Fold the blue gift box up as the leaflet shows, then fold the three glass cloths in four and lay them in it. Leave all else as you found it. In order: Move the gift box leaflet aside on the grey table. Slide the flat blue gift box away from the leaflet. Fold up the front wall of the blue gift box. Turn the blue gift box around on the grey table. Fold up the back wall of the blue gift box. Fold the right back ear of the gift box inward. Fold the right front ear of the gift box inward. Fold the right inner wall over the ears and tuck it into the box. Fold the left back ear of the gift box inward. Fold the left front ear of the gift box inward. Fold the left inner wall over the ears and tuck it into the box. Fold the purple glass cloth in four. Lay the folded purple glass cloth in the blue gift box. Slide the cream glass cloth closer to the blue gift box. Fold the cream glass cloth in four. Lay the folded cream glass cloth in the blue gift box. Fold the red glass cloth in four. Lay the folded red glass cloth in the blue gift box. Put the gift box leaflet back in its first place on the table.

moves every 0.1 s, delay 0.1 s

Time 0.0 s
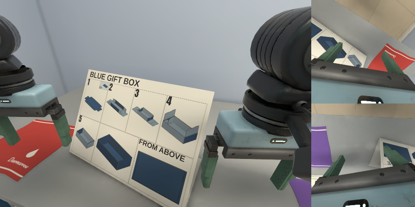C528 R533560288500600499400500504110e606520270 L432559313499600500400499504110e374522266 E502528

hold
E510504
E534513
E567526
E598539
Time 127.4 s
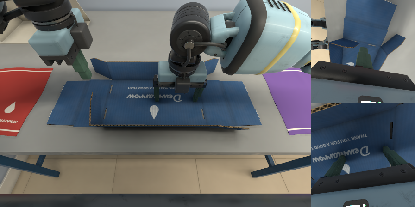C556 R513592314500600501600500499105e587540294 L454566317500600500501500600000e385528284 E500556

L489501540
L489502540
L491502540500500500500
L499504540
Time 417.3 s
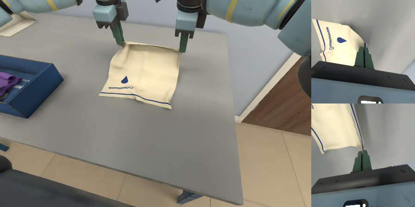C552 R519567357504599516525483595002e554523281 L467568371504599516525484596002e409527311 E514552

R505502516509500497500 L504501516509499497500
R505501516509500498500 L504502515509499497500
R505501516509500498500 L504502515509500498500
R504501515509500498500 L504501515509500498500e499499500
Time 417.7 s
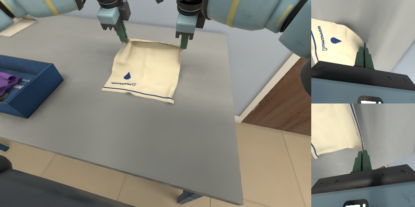C552 R521568364508595529524470592002e555523281 L469568378508595529523470593002e408529311 E514552

R503501511507500498500 L503500512507500498500
R503500508505500499500 L502500508505500499500
L501501504503500500500
R501500501501500500500
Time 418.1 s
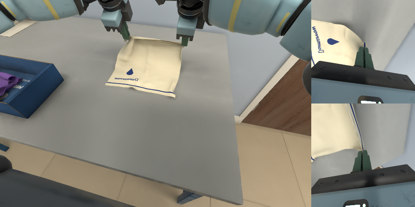C552 R523568369510591539523460589002e556524281 L470569383510592538523460589002e408529311 E514552

R500500500
hold
hold
hold
R498500496 L497500496
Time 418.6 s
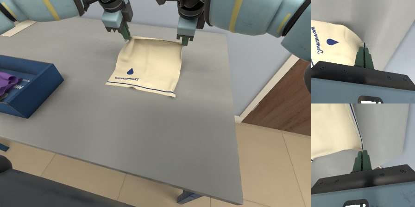C552 R523568369510591540523459588002e557524281 L471569383510591539523459588002e408529311 E514552

R495500491499500500500 L495500491499500500500
R492500487498500500500 L492499486498500500500
R490501484498500500500 L491500483
R491502482498500500500 L491502482498500501500
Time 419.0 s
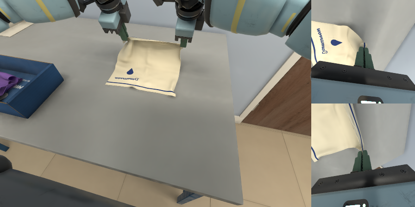C552 R521568366510592539523460589002e558523280 L469569380510592538523461589002e404529309 E514552

R493504482498500501500 L492504482
R494506482498500501500 L494506482498500501500
R494508482498500500500 L495508482497500500500
R495509483498500500500 L495509483
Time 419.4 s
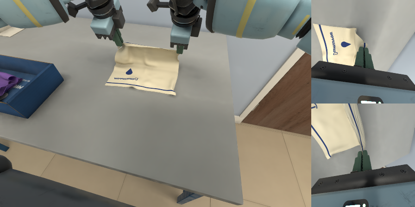C552 R517570358509593536523463590002e563522280 L465570372509593536523463590002e398530307 E514552

R496510483498500501500 L496509483498500501500e490499495
R496511484498500501500 L496510484498500501500
R496513484498500500500 L497511485
R496514485498500500500 L496514485498500500500
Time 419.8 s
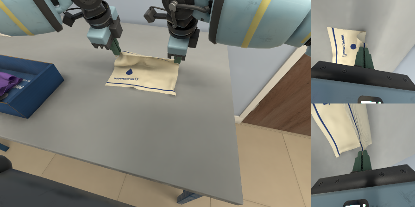C552 R515574350508594534524465591002e567523279 L463575364508594533523466591002e393531305 E514552

R496513486498500501500 L496514485
R497514486498500501500 L496514486498500501500
R497514486498500500500 L497514486498500501500
R497515487498500500500 L497514487498500501500
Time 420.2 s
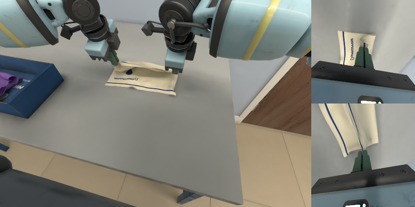C552 R514580344508595531524468592002e570525279 L461581358508595531523468592002e390533303 E514552

R497515487 L496515488
R497516487498500501500 L497516488498500500500
R497515488 L497515488498500500500
R497512491498500500500 L498512491
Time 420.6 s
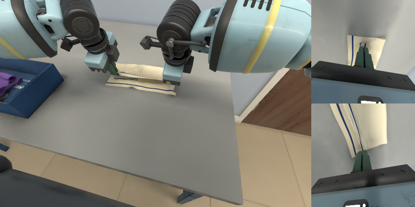C552 R512587338507595529524470592002e572527279 L460587352507596528523471593002e387536302 E514552

R498508494 L499508494499500500500
R499504497 L499504497
hold
R500500500
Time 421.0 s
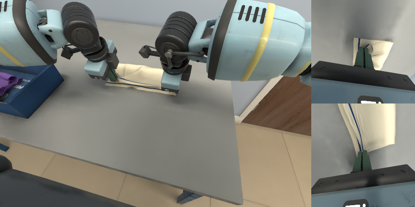C552 R511591335507596527524472593002e572529279 L459591349507596527523472593002e385538301 E514552

hold
hold
R500500499500500500516 L500499499500500500516
R500499498500500500532 L500498498500500500532
R500497498 L499498498
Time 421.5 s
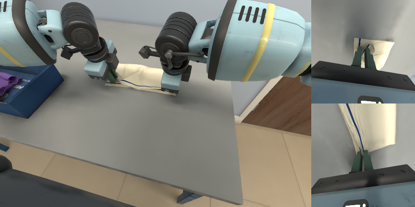C552 R511591335507596527524472593014e572529279 L459591349507596527523472593017e385538301 E514552

R499496498500500500529 L499497498500500500526
R499496498 L500495498
R499495499500500500508 L500494499500500500508
R500492499 L499493499
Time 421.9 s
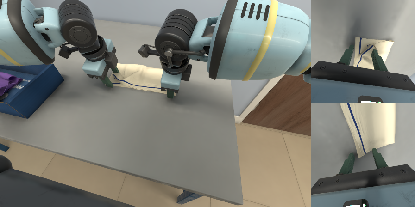C552 R511589334507596527524472593056e573528279 L459589348507596527523472593055e385537301 E514552

R500491498 L499492498
R500494498 L500494498
hold
hold
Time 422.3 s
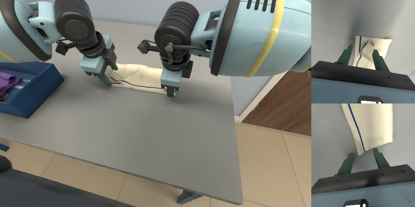C552 R511586333507596527524472593056e573527279 L459587347507596527523472593055e384536301 E514552

hold
R501492499498500501500 L499492499498498500500e502493501
R503483497496500501496 L499484498496495500496e504490502
R509479492495500501500 L500480499495490500500e506489503
R516479488495500502500 L500482500494486499500
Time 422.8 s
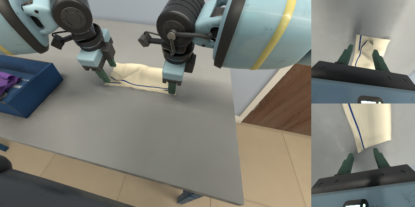C552 R512581332506597523524476594052e573525278 L458581347506597523518476595051e385533301 E514552

R525484485496500501500 L499489502495484499500
R529489483497500501500 L499495504496483499500
R530493482497500501500e531495486 L499499505497483498500
R530493482497500500500e529494485 L499499505498483498500
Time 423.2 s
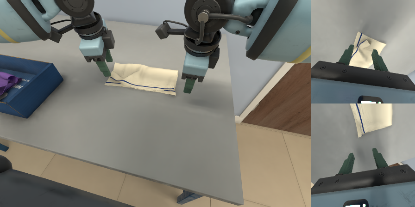C552 R523575325504598518525481595052e584522274 L458577348502598518493483598051e388531302 E514552

R530492482497500500500e528495484 L499499505498483499500
R530492482497500501497 L499499505497483499497
R531492483497500501500 L499499505497483499500
R531492482497500500500 L499499505498483499500
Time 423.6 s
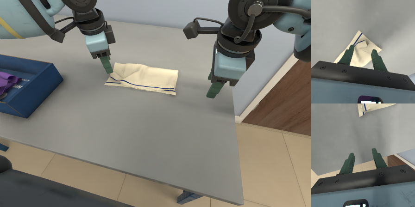C552 R536571317503599514525485596049e597520267 L458577350500599514467486594048e391530304 E514552

R530493482497500500500 L499499505498483499500
R530492482 L499499505497482499500
R530492483498500500500 L500499505497482498500e505495502
R530493482497500501500 L500499505498483498500e505495502
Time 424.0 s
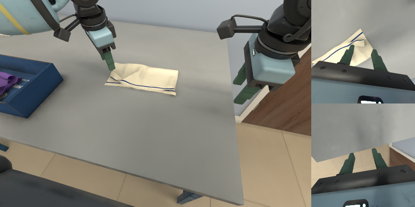C552 R549567309503599511525488596049e608520258 L457576352499599510443491582048e393530305 E514552

R530493482497500501500 L499498504498483499500
R531492482497501500500 L500498504497483499500
R531492482497501500500e518498475 L500498505497483499500
R530492483497500501497 L499499505497483499497
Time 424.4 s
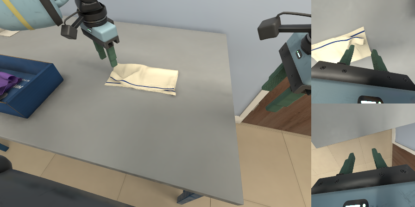C552 R563564301502600507526493596049e618520247 L457576354498600507424495564048e395529306 E514552

R530492482497500501497 L499499505498483499500
R530492482498500500500 L500499505498483499500
R531492482498500500500 L500499505497482499500
R529493483497500500500 L500499504497483498500
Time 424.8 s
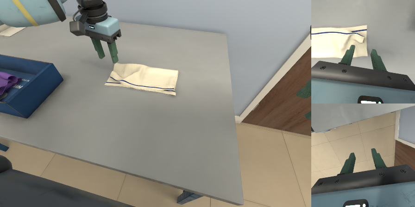C552 R576561293500600504525496597046e625521236 L457575357499600503409498542045e398529307 E514552

R523494487 L500499503498487499500
R516496491498500500500 L500499503499491500500
R508498495
hold
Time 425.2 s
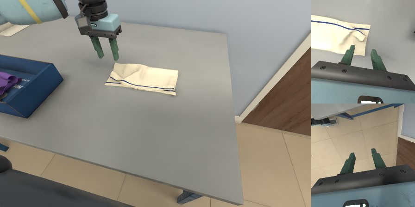C552 R585558288500600500525500597046e629523227 L457575358500600500403500525045e399530308 E514552

hold
L500503500502500499495
L501505499504500498486
L501508498506500498500
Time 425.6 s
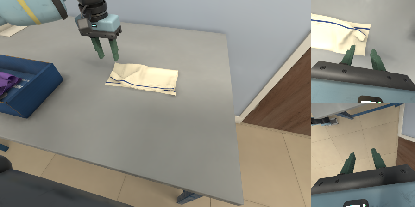C552 R585558287500600500525500597046e629523227 L457575358501600502403500525036e399530307 E514552

L501509498507500499491e489501495
L501510498508500499500e489502495
L501509498508499498491e489503495
L502511497507499498500
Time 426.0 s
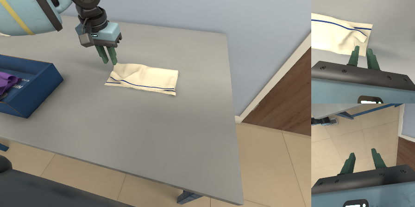C552 R585558287500600500525500597046e629523227 L458579357503599513403500525016e394531305 E514552

L502512497507500498495
L502513498506500498500
L501513498505500499500
L501513498504500499500
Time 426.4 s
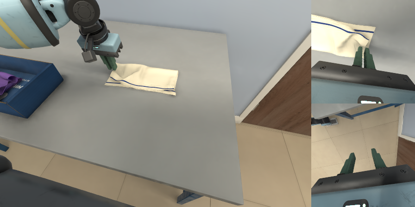C552 R585558287500600500525500597046e629523227 L459585356506597523403500524006e390534303 E514552

L500512498
L500510499
L501507500
L500504500500500500497
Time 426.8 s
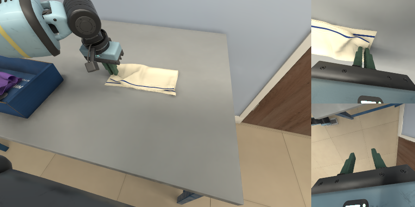C552 R585558287500600500525500597046e629523227 L459590355507597525403500524006e388536303 E514552

hold
L500500500500500500508
hold
hold
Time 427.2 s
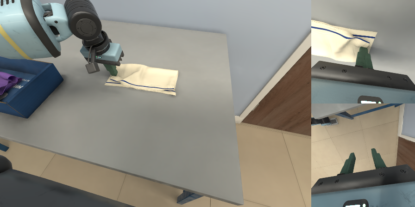C552 R585558287500600500525500597046e629523227 L459590355507597525403500524005e388537303 E514552

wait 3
L500501500
L500502500
hold
hold
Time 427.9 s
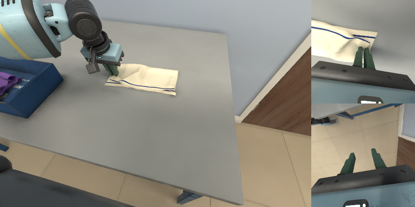C552 R585558287500600500525500597046e629523227 L459591355507597525403500524006e388537303 E514552

L500501500
L500502500
hold
L500501501
L500501501
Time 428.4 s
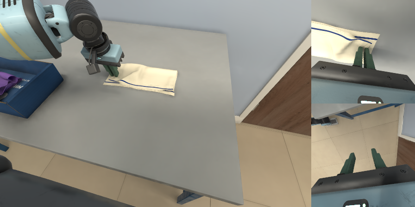C552 R585558287500600500525500597046e629523227 L459591355507597525403500524006e388537303 E514552

L500501500
L499501498
L498501496
L498501495
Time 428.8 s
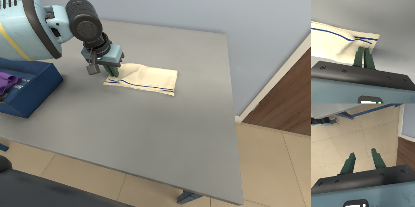C552 R585558287500600500525500597046e629523227 L459592355507597525403500524006e388537303 E514552

L498501494
L498501494
L498501493
L498502493
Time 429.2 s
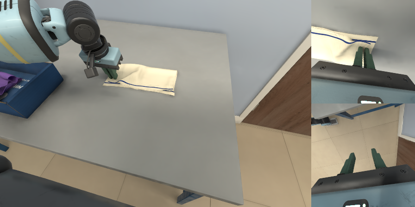C552 R585558287500600500525500597046e629523227 L458592353507597525403500525006e386538302 E514552

L498502493
L497502493
L497502493
L498503494
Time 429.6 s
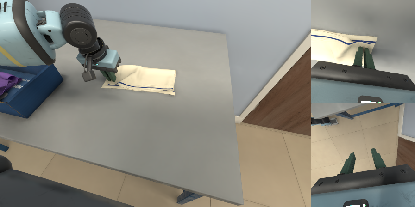C552 R585558287500600500525500597046e629523227 L457592350507596525403500525006e384538300 E514552

L498503495
L498503495
hold
L499503498
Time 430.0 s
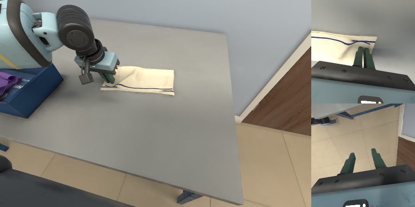C552 R585558287500600500525500597046e629523227 L456592347507596526403500525006e383538300 E514552

hold
hold
hold
L500496500
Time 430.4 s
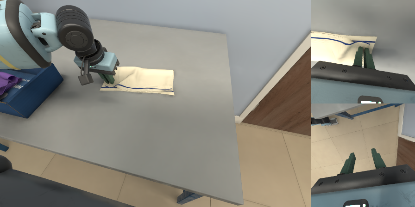C552 R585558287500600500525500597046e629523227 L456592347507596525403500525006e383538299 E514552

L500492500499501501504
L500486501
L500481502499500500512
L500481506495500501500
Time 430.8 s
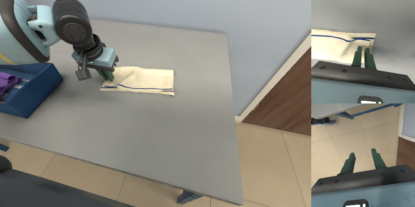C552 R585558287500600500525500597046e629523227 L456588347506597525403500525016e383537299 E514552

L500485511492501501511
L500487514491501501500
L500488515490500501511
L501488515490500500500
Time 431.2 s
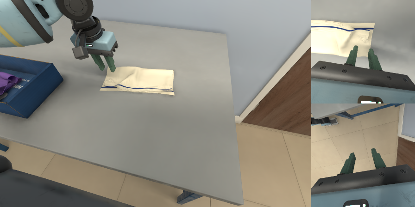C552 R585558287500600500525500597046e629523227 L456581352505599513403501526036e388534302 E514552

L501489514490500500505
L500491511492500501500
L500494508495501501500
L500497504
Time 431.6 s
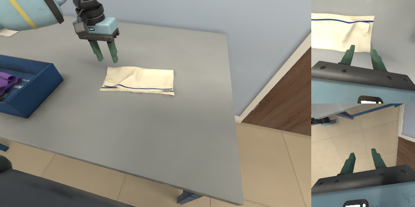C552 R585558287500600500525500597046e629523227 L456577358504600499403504525046e396532307 E514552

hold
hold
L498504498500497500500
L496508496500495500500
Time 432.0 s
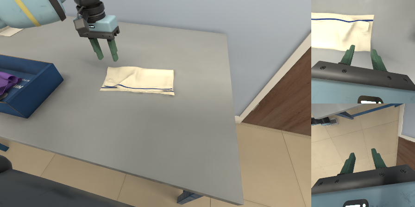C552 R585558287500600500525500597046e629523227 L456576358504600499403504525046e398532307 E514552

L495512494500493500500e491502496
L495515492501492500503
L495516492501492500500
L495518493500493499500
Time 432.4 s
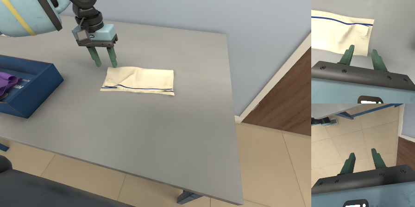C552 R585559288500600500525500597046e629523227 L454582355504600500401504515049e394533306 E514552

L496519495500495499500
L497518496500496500500
L498514497
L499510499
